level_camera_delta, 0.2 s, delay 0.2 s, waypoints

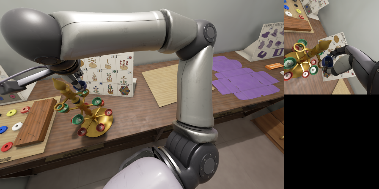R -215 241 218, 0 100 0, -60 0 80, 33, tips 13 16 104, 20 61 105, 5 62 105, -8 36 46. Base. Head -31 54. Camera 558, 0 81 59, 100 0 0

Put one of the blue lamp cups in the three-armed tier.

R500512498501499499486t500511498i499495499m500493498r500500500 B500500500
